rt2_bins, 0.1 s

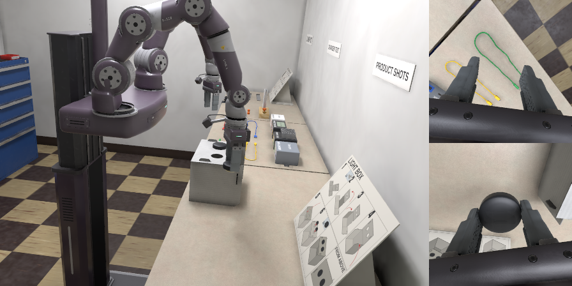R 420 -133 216, 1 -1 -100, -30 95 -1, 54. L 271 501 242, 1 0 -100, -63 78 0, 58. Base. Camera 454 -1194 651, -9 94 -33, 99 11 7

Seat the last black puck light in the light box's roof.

0 121 148 135 128 128 140 122 128 128 128 128 128 128 98 128 128 128
